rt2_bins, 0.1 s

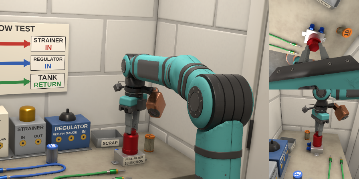R 678 -126 124, 0 0 -100, 46 -89 0, 31. Camera -510 595 580, 83 -51 -22, -51 -86 7

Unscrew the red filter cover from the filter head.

0 128 128 128 128 128 151 221
